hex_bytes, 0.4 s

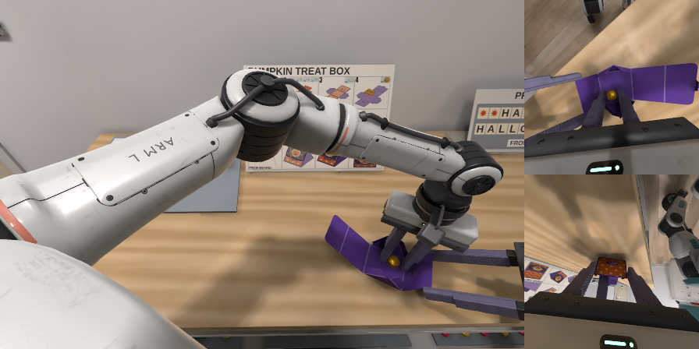R 328 456 210, -71 58 40, -49 0 -87, 75. L 282 483 253, 0 100 0, -87 0 49, 30. Base. Head 31 43. Camera 500, 0 68 73, 100 0 0

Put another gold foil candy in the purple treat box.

8008008008008008007367FE7FF51D800800800C39800800800800800
